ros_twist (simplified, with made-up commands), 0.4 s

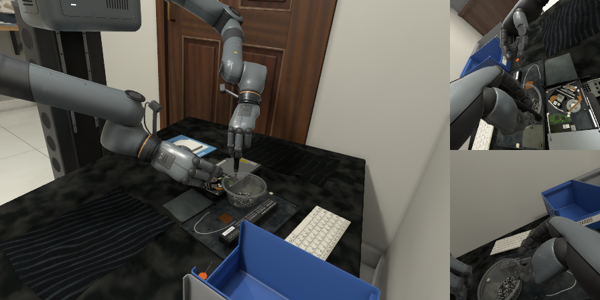R 545 -19 634, 30 81 -50, 94 -35 1, 8, tips 17 29 123, 25 64 125, 6 44 75, -13 40 67. L 521 125 621, 3 2 -100, -38 93 0, 8, tips 16 -34 123, 24 -58 124, 6 -59 124, -14 -43 56. Base. Camera 883 -468 960, -50 74 -44, 81 59 7

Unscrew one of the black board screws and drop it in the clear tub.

right_twist: {linear: {x: 0.000, y: 0.000, z: 0.000}, angular: {x: 0.00, y: 0.00, z: 0.00}}
right_gripper: {position: 0.008}
right_thumb: {thumb_x: 0.000, thumb_y: 0.000, thumb_z: 0.000}
right_index: {index_x: 0.000, index_y: 0.000, index_z: 0.000}
right_middle: {middle_x: 0.000, middle_y: 0.000, middle_z: 0.000}
right_ring: {ring_x: 0.000, ring_y: 0.000, ring_z: 0.000}
left_twist: {linear: {x: -0.004, y: 0.002, z: -0.003}, angular: {x: 0.00, y: 0.01, z: -1.71}}
left_gripper: {position: 0.000}
left_thumb: {thumb_x: 0.000, thumb_y: 0.000, thumb_z: 0.000}
left_index: {index_x: 0.000, index_y: 0.000, index_z: 0.000}
left_middle: {middle_x: 0.000, middle_y: 0.000, middle_z: 0.000}
left_ring: {ring_x: 0.000, ring_y: 0.000, ring_z: 0.000}
cmd_vel: {linear: {x: 0.000, y: 0.000}, angular: {z: 0.000}}
